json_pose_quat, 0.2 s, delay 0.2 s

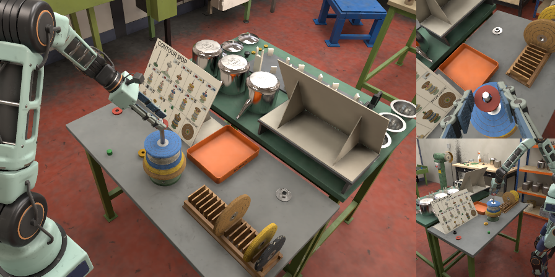R 545 95 285, 42 -49 -77, -76 -65 0, 44. Base. Camera -34 -514 1046, 57 40 -71, 61 -79 4
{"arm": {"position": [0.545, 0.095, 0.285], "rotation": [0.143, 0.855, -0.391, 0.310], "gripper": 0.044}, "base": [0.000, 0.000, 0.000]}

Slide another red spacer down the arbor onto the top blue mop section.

{"arm": {"position": [0.545, 0.095, 0.223], "rotation": [0.142, 0.855, -0.391, 0.310], "gripper": 0.036}}
